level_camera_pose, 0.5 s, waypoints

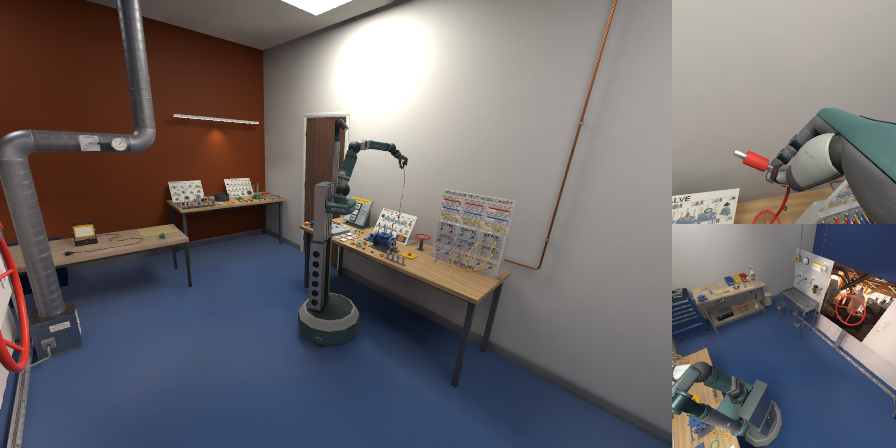R 607 193 2534, 15 92 36, 97 -20 10, 0, tips 16 36 125, 18 52 126, 6 45 63. Base. Camera 1711, 2 28 96, 100 -5 0
R652548884515592536597480510000t500500500i500500500m500500500 B500500500

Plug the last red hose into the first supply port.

R652548883515592536597480510000t500514496i501488496 B500500434
